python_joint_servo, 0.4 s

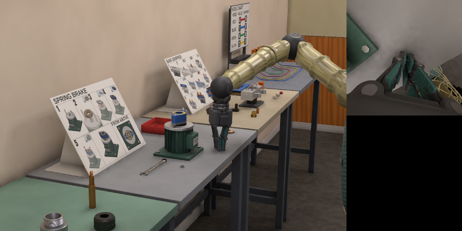R joints 125 51 55 119 -74 -75 -55, 638 -220 19, 1 0 -100, -91 -42 -1, 6. Torso joints 490. Camera 414 1890 680, 18 -95 -25, -98 -19 0
arm.servo_j([2.189, 0.883, 0.968, 2.078, -1.285, -1.302, -0.962])
arm.gripper.move(0.006)
torso.move(0.490)

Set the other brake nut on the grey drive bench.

arm.servo_j([2.189, 0.883, 0.968, 2.079, -1.285, -1.301, -0.963])
arm.gripper.move(0.026)
